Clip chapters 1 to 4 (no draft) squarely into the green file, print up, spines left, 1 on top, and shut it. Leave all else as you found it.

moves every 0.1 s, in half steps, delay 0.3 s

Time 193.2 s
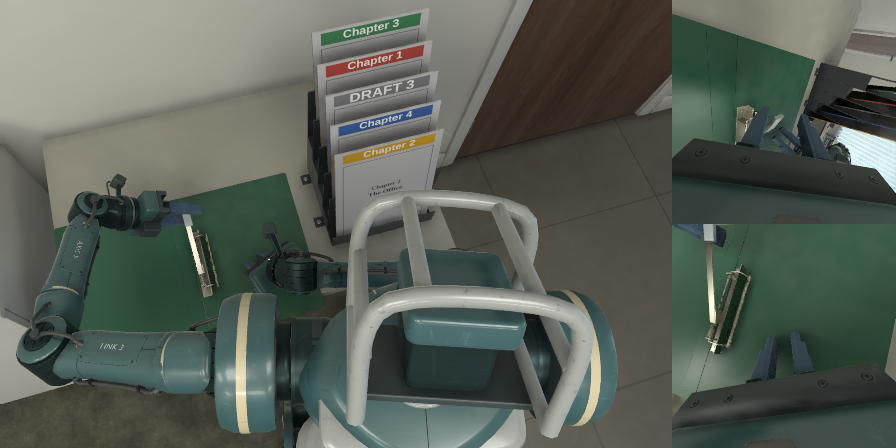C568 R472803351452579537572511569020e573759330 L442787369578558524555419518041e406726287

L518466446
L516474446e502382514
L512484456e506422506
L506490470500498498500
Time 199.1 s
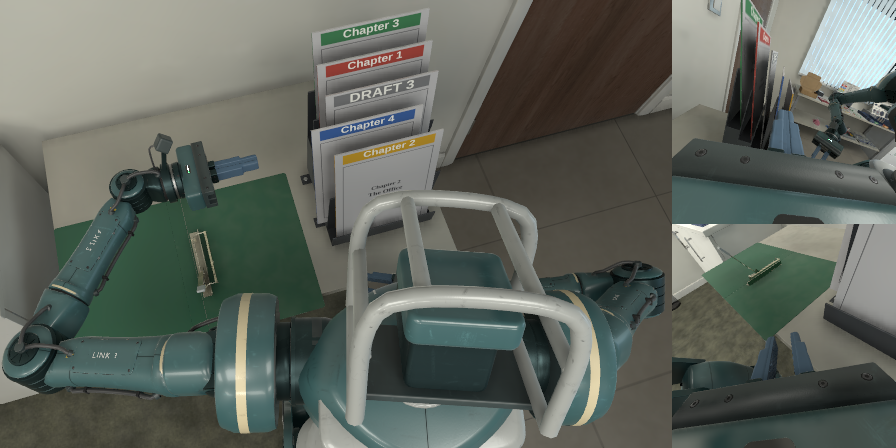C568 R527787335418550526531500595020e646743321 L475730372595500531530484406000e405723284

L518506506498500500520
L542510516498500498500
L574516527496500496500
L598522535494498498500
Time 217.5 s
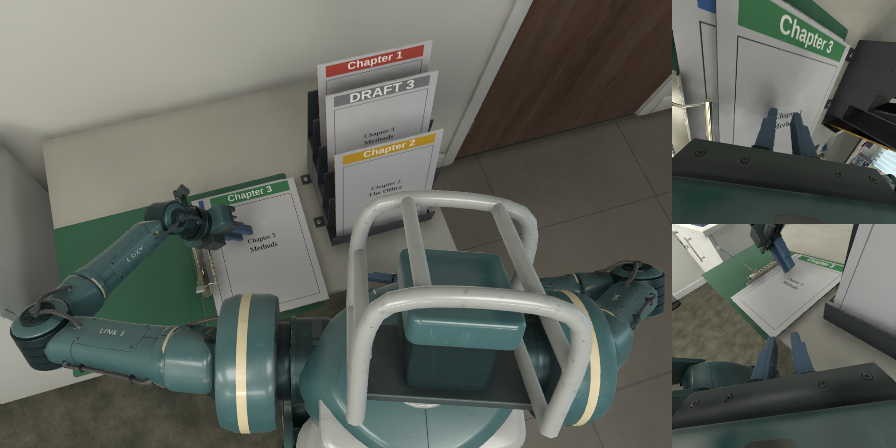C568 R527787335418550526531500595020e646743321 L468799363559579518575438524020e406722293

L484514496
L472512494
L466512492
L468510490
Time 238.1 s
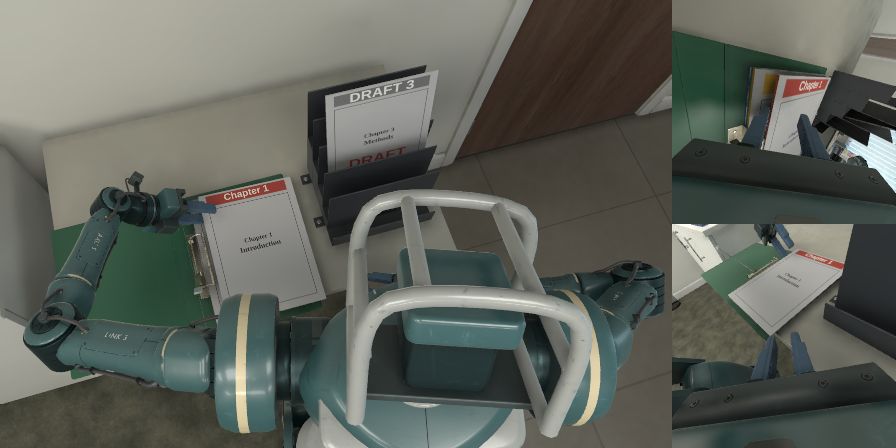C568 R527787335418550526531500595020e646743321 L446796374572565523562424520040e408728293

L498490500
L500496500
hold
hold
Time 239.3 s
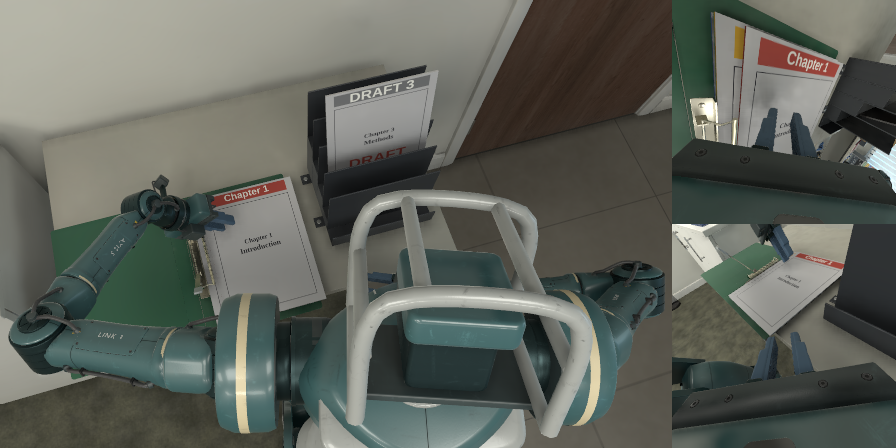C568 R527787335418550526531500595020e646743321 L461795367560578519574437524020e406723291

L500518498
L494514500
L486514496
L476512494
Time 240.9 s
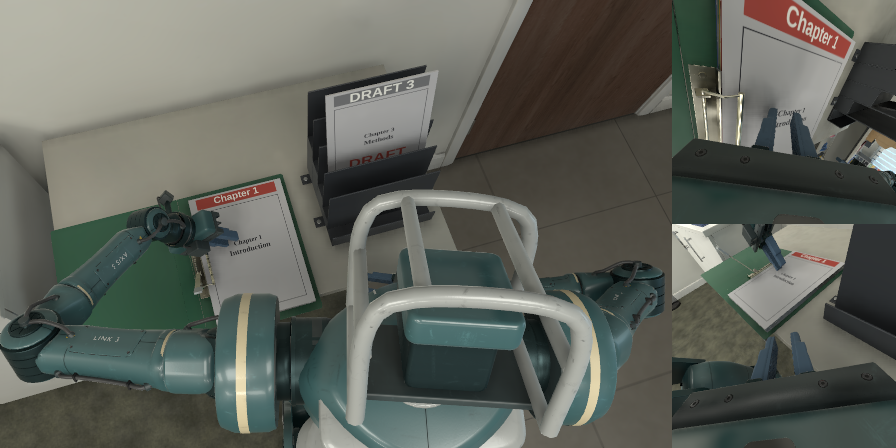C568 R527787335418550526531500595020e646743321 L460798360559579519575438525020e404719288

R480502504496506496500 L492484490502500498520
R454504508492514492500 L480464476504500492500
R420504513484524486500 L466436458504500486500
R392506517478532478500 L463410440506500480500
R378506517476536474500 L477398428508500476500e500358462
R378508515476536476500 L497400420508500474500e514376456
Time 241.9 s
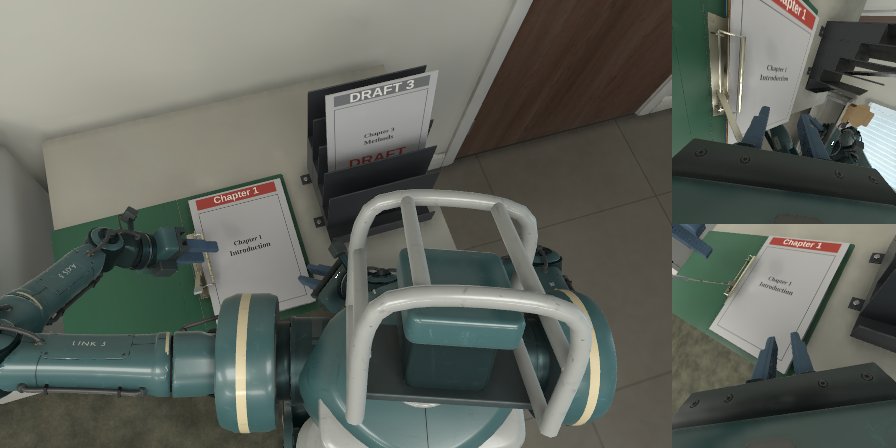C568 R496789340440571536560510580020e603759333 L453773343572565523562424520040e403685276

R448544526 L510566466
R478532514 L500576500
R494522506 L498554508
R498512502 L500524504
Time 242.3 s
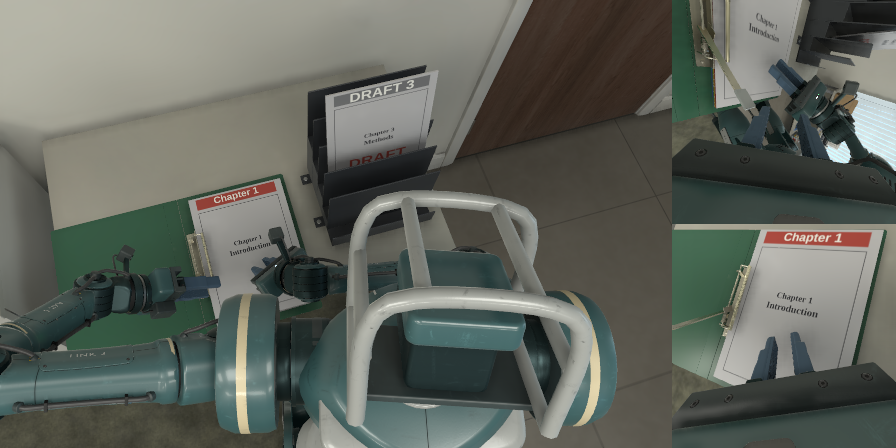C568 R474796346452580537571510570020e575759331 L458769324578557526555418517040e406675268

L498508502
hold
hold
hold
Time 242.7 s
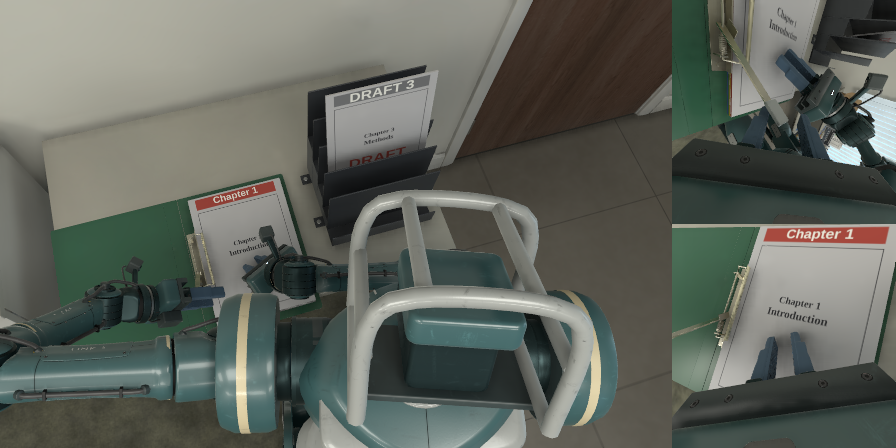C568 R471800348452579538571510570020e572759330 L458780324578557525554418517040e403685273

L500492508
L498486518
L494476532498498500500
L488470544
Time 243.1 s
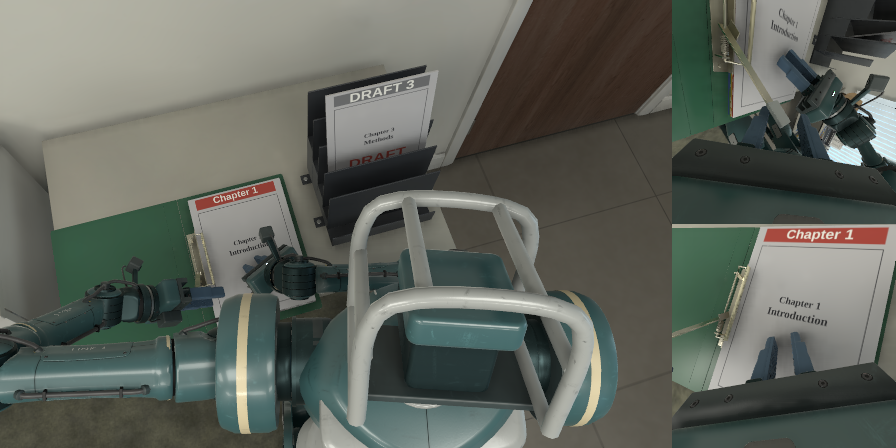C568 R471800348452579538571510570020e572759330 L458781324578557525555418517040e403685273

L486472554
L483478560
L481488562
L479496562
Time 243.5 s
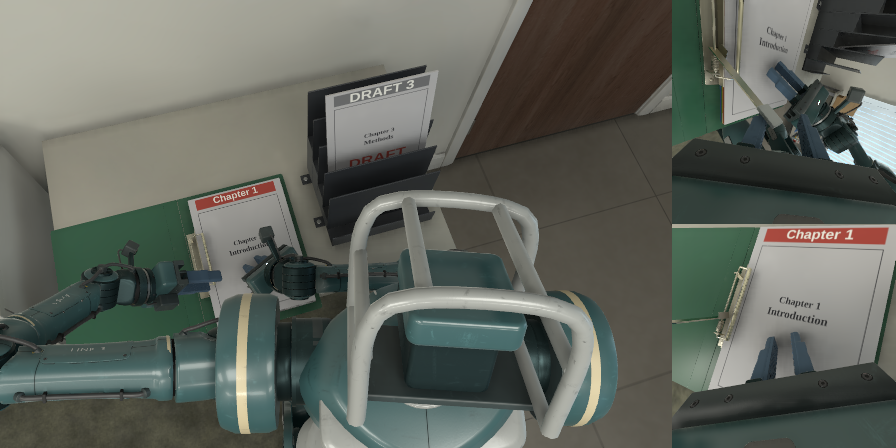C568 R471800348452579538571510570020e572759330 L456775332578558525555418518040e403684273

L479506562
L479514560
L479524558
L482532556
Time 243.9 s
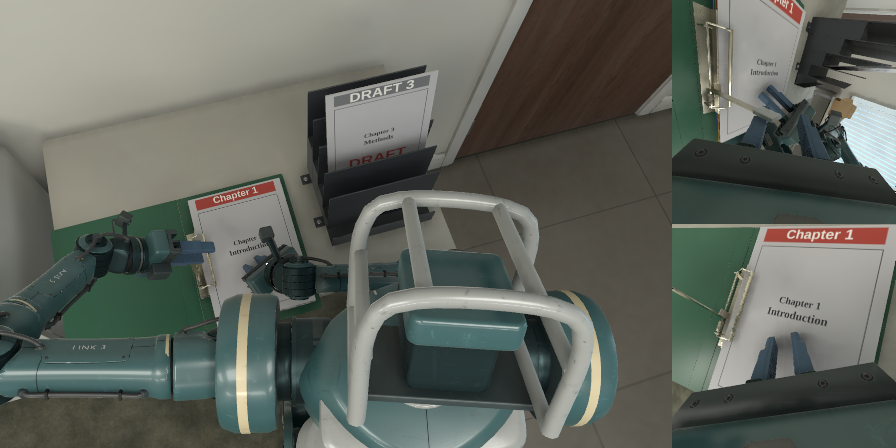C568 R471800348452579538571510570020e572759330 L452773345578557525555418518040e402689276

L484538550
L486540544
L490536532
L494526520
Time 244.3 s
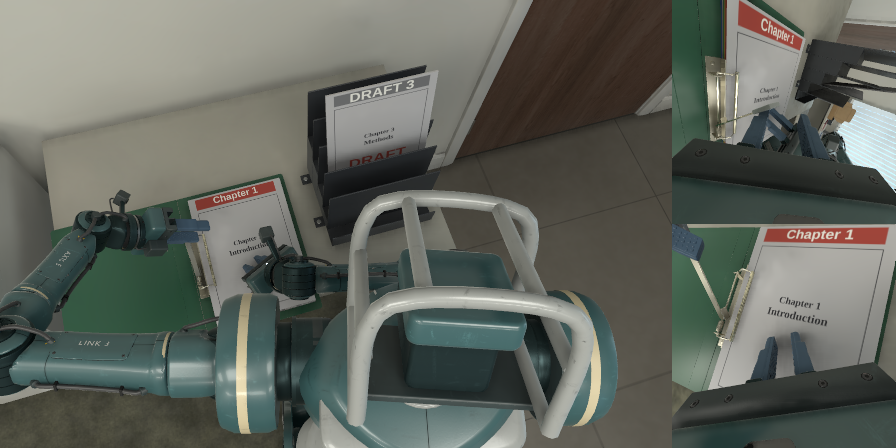C568 R471800348452579538571510570020e572759330 L448778358578557525554418518040e401702282

L496512510
L498504504
hold
hold
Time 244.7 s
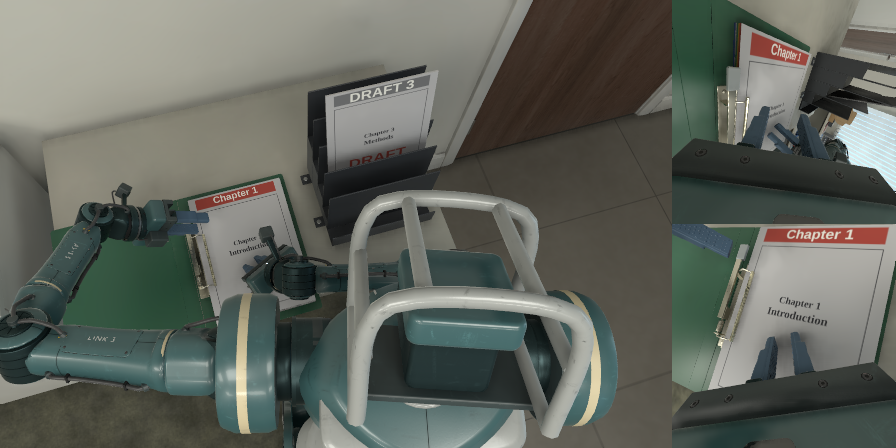C568 R471800348452579538571510570020e572759330 L446785364578557525554418518040e403712287

R500504500 L506500510502492500500
R504494498 L514500524502480498500
R520468488 L528498544502464496500
R542444480500498502500 L537496560504452494500
R572446475506490506500 L537496562506446494500
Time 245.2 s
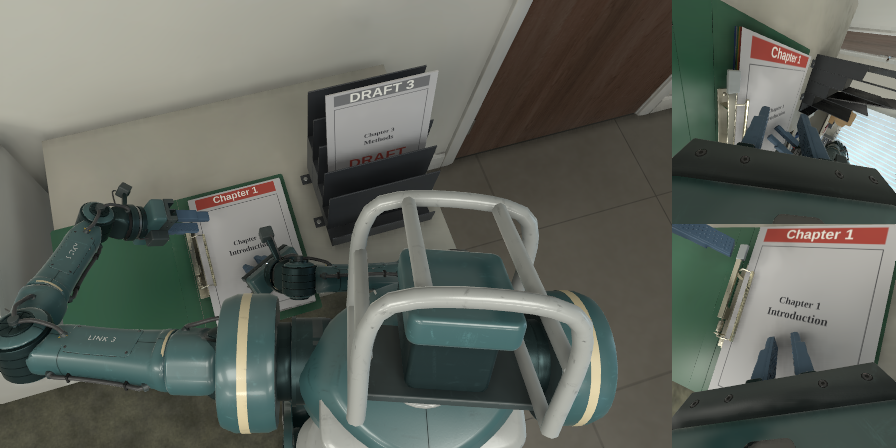C568 R471800348452579538571510570020e572759330 L447785365577557528554418519040e403713287

R598460471512482512500e618508513 L531496558506444494500
R614480475518474516500e654502503 L522496548508446494500
R624492479520466520500e680486492 L512496538508444496500
R622498481520466522500e682466478 L502498524508446496500
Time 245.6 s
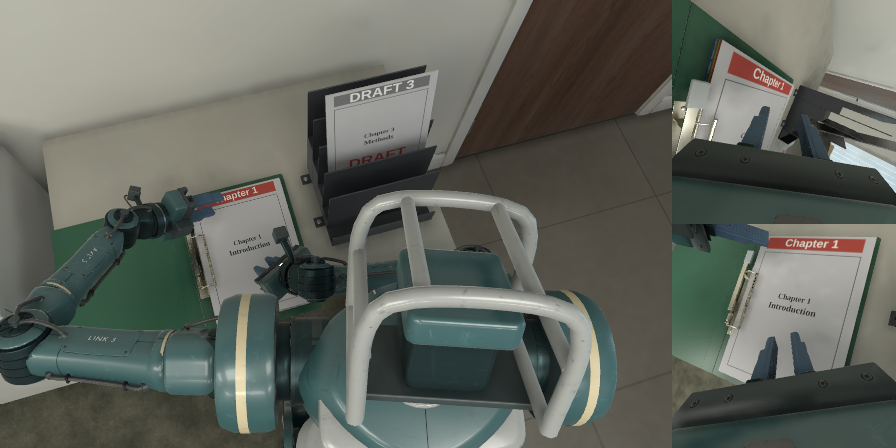C568 R480790343449578537568510572020e582759333 L454785377566553553541415533040e403714286

R618498481522468522500e672448463 L496496516508450496500
R608496481520470520500e652438453 L486496502508448498500
R594498483516474516500e620440451 L480492492510446498500
R562500489510482510500e574458463 L474492472512444500500
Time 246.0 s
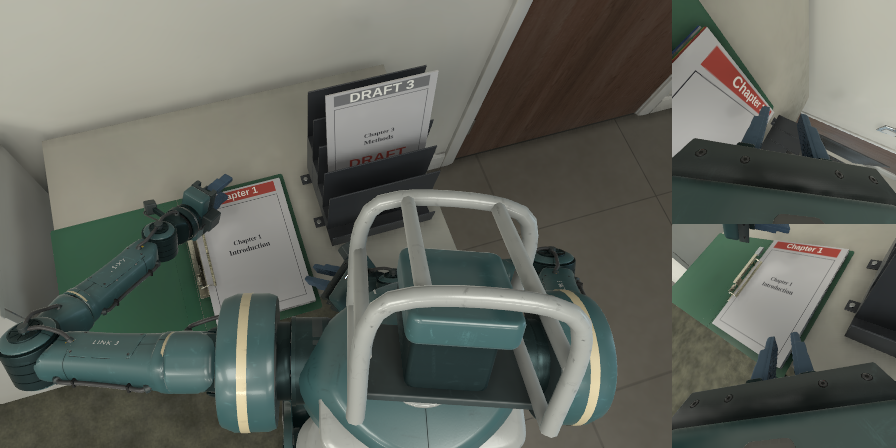C568 R506787339431564534549507587020e618756331 L457783385540547579522412541040e404721284

R526500494504492504500e530480482 L470490456512444500500e532554448
R506500500502498502500e506494496 L465490436514444502500e537546440
L461492416514444504500
L459490396514448504500
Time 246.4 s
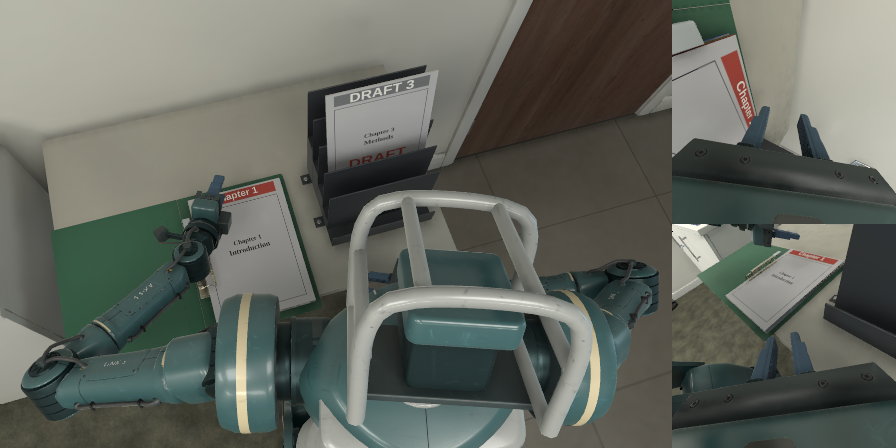C568 R526787335418551527531501595020e645744322 L453782383506541591503409540040e410734274

L457490380514450504500
L459494370512454506500e535492412
L463498366512460508500e521472426
L467510366512468508500e519464432
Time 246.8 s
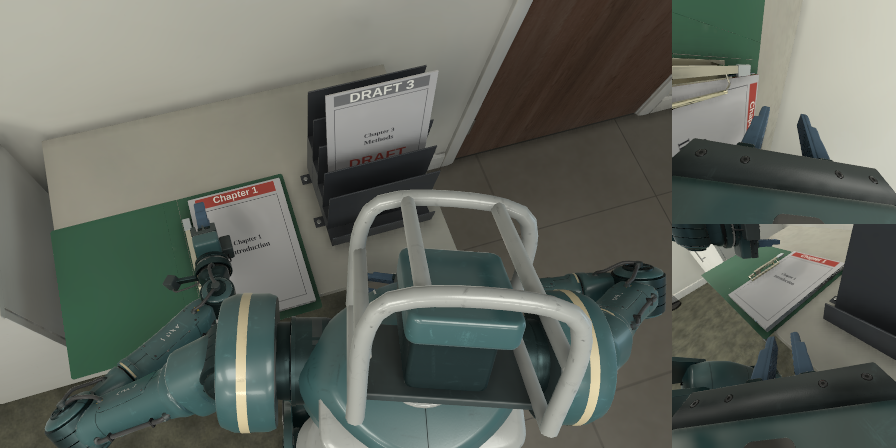C568 R527787335417550526530500595020e646743321 L444779365467531589490405530040e418742258

L469524368510474508500e523464434
L469536370508478508500e525468440
L473546374508484508500e526474450
L475558378508488508500e526484460
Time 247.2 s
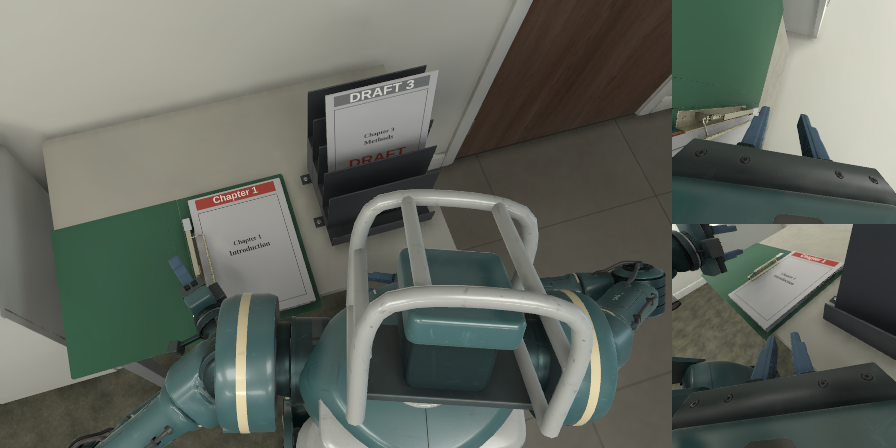C568 R527787335418550526530500595020e646743321 L435779335440521577487402517040e423737241

L475562388506490506500
L475570414508492510500
L476570450512496514500
L470554492510498510500
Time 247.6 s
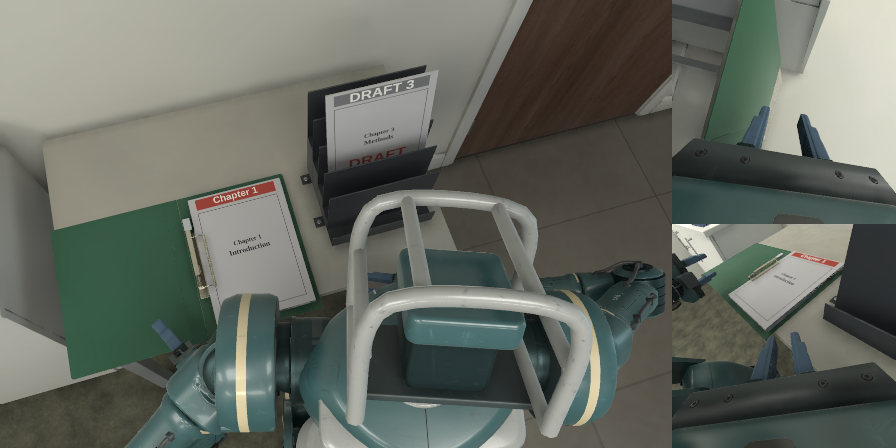C568 R527787335417550526530500595020e646743321 L429789307429512569491401509040e429730230

L464528524504498506500
L466512532
L474504524500500500500
L486500514
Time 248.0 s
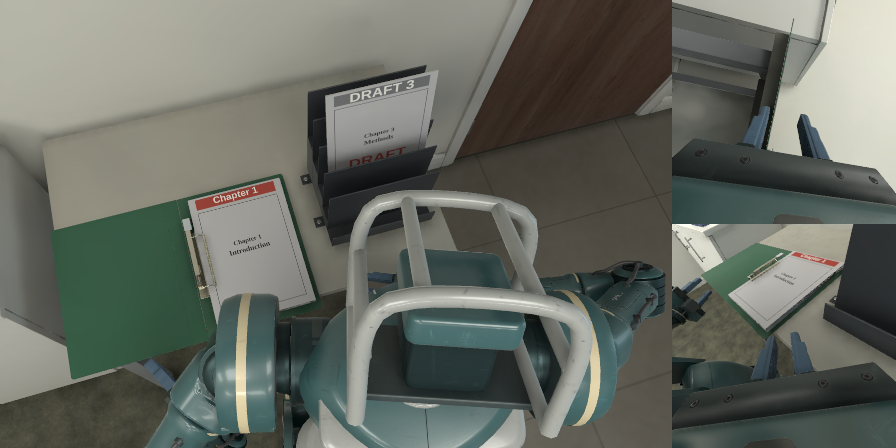C568 R527787335418550526530500595020e646743321 L423802295426501567499400501040e436738228

hold
L500500500
hold
L500500500500500500460
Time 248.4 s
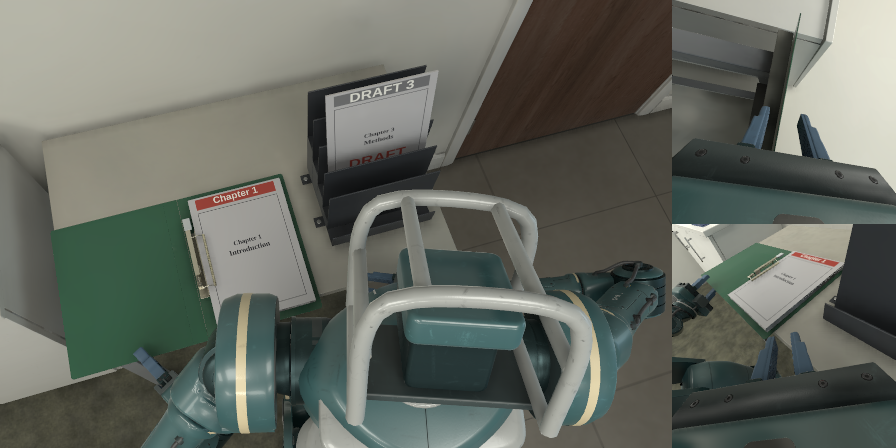C568 R527787335418550526530500595020e646743321 L417804300426499567501400500040e435740231

hold
L500496500498500504500
L500490500496500510500
L502484500496500516500
L506470500492500528500
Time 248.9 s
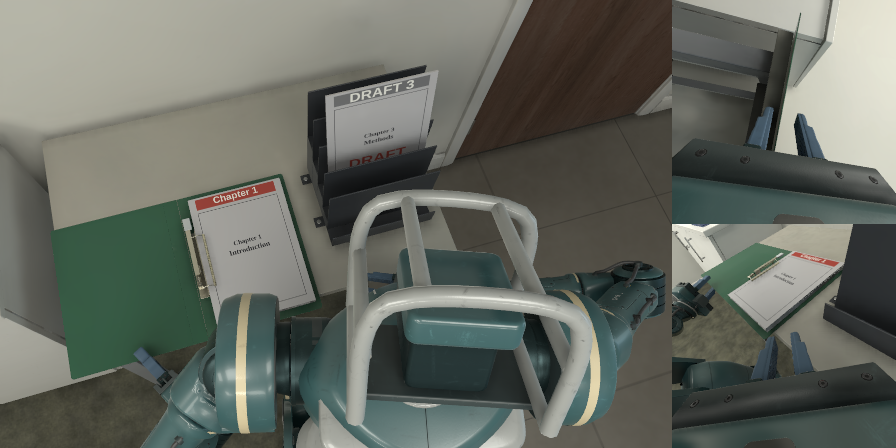C568 R527787335418550526530500595020e646743321 L417804300426500567501400500027e434740231

L510456502486500542500
L514446506484500550500
L518442508484500552500
L524444510484500552500
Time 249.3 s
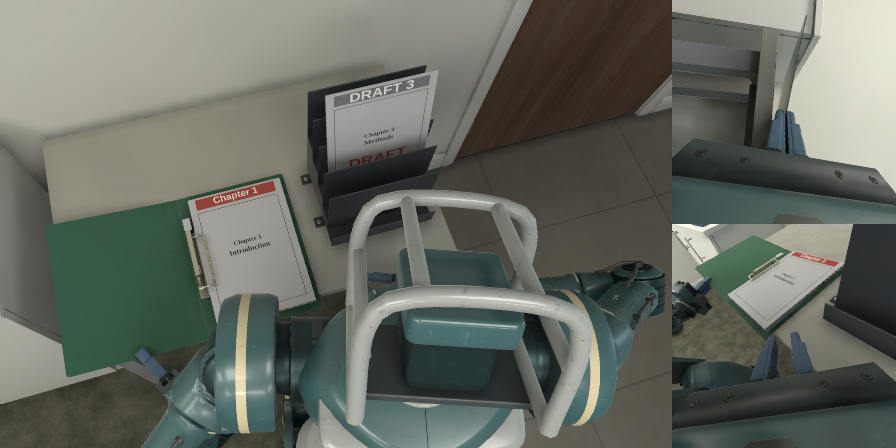C568 R527787335418550526530500595020e646743321 L418800300426493567514401505001e435740231

L530446512484500552500
L534450514484500550500
L538454518484500552500
L542460526486500552500
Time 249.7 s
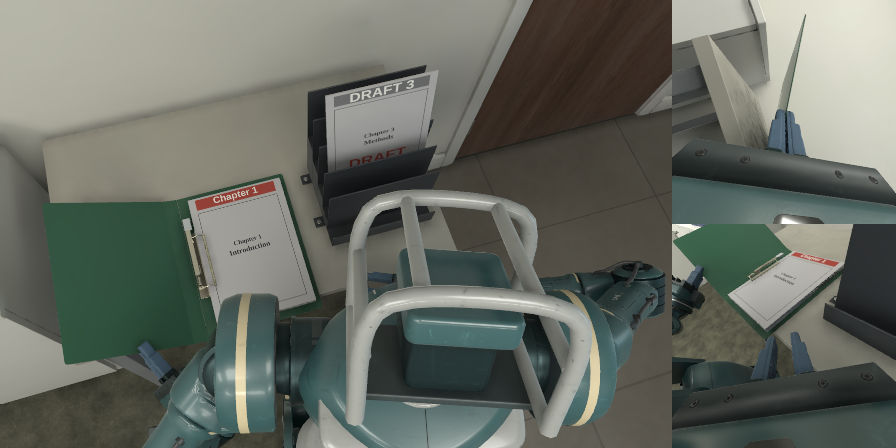C568 R527787335418550526530500595020e646743321 L422788301433473569552416517001e435739230

L542464536486500552500
L542470544486500552500
L544474548486500552500
L546480554486500552500
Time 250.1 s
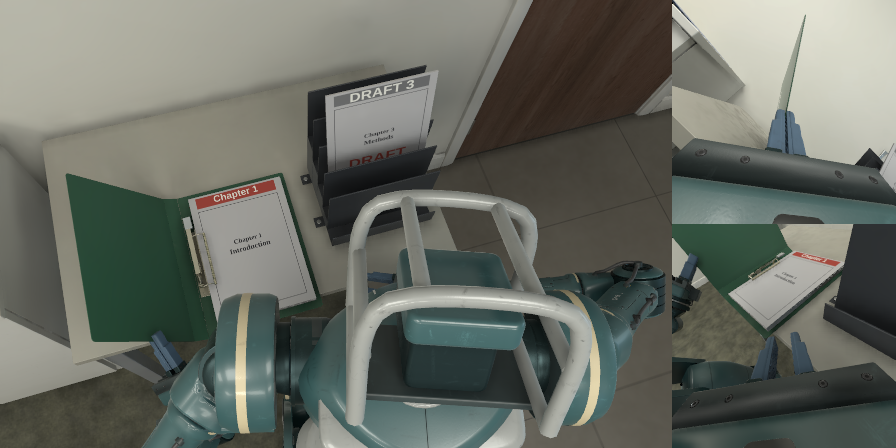C568 R527787335418550526530500595020e646743321 L430778306448458574581448527001e435739230

L548486556486500552500
L548492554486500552500
L548498552486500554500
L548504548486500554500
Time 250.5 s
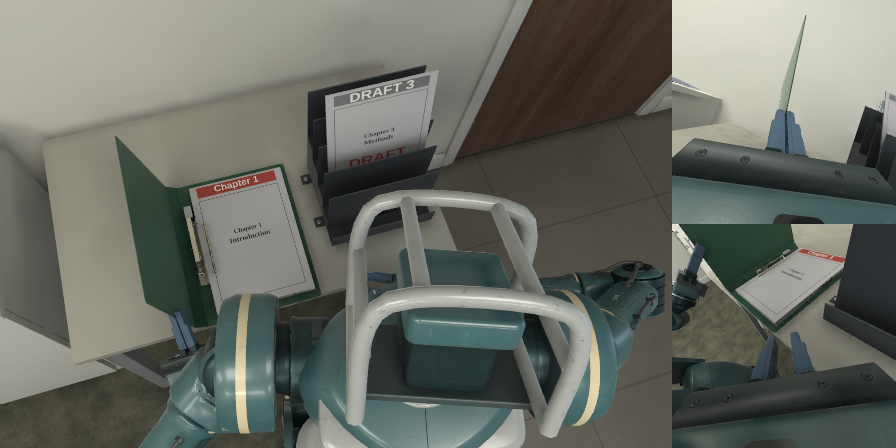C568 R527787335418550526530500595020e646743321 L440773316468451581595488530001e434741233

L548510540486500552500
L540510528488500544500
L528508516492500532500
L514504508496500516500
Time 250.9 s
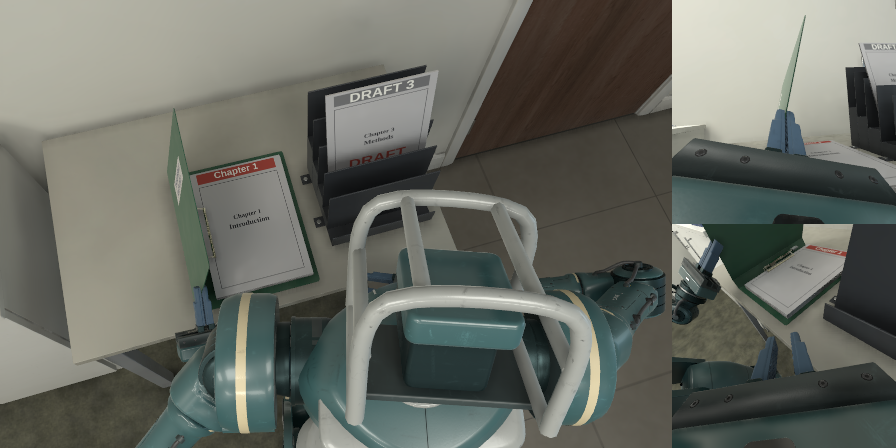C568 R527787335418550526530500595020e646743321 L451773328488453587591530529001e433743236

L504500504500500506500
hold
L500496500
L500498500502498502540
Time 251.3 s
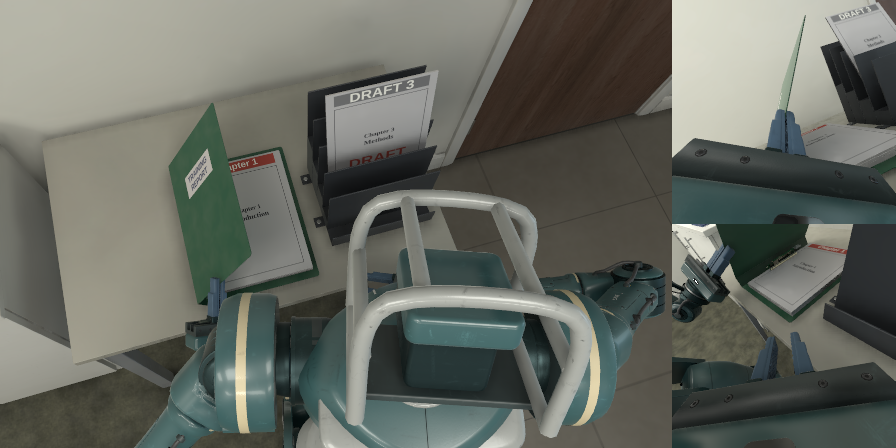C568 R527787335418550526530500595020e646743321 L457775332499458591581553525001e433744236

L502498502498500506540
L504498502494502514540
L508500504486506526540
L510500506480510536539
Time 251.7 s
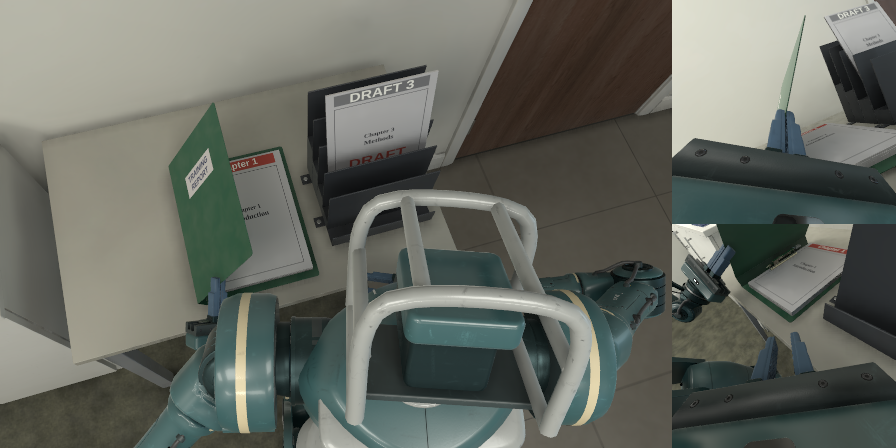C568 R527787335418550526530500595020e646743321 L457775332499458591580554526002e433744237

L516504508476510542500
L522512508474510544500
L526522510472510544500
L530530510470510544500
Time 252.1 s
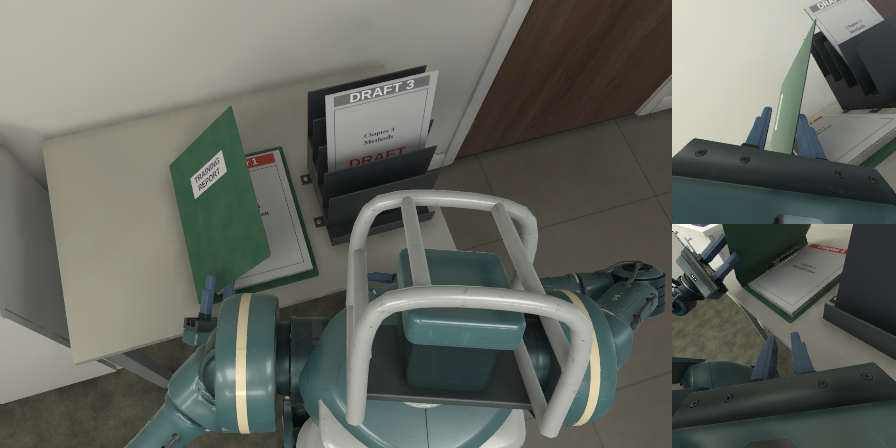C568 R527787335418550526530500595020e646743321 L459775333510468594570570516038e428738236

L530532510470508542500
L530534510470508544500
L528536508468508544500
L524536506468506542500
